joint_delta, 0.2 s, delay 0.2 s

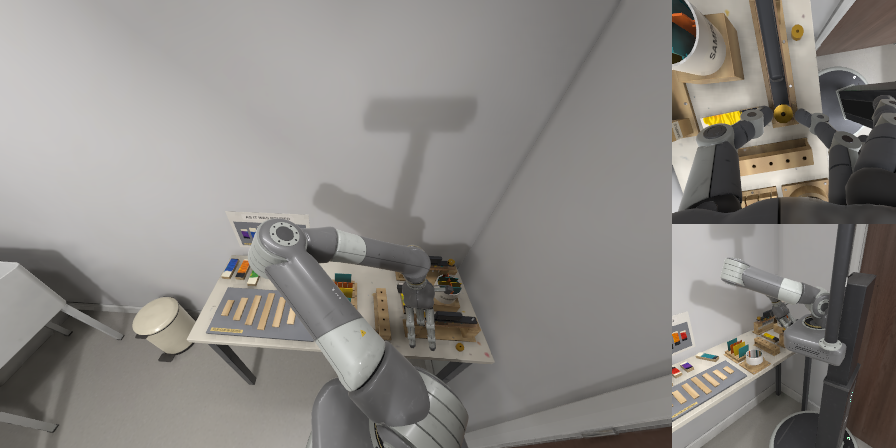R joints -44 67 -75 136 57 55 108, 362 -214 144, -14 -31 -94, -92 40 0, 29, tips 0 -27 176, 30 117 163, 0 25 178, -30 118 163. Torso joints 867. Base. Camera 23 146 923, 73 -10 -67, -13 -99 0

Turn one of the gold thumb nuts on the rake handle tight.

R628388520494486549365501t500500500i500508494m500499500r500508494 B500500500
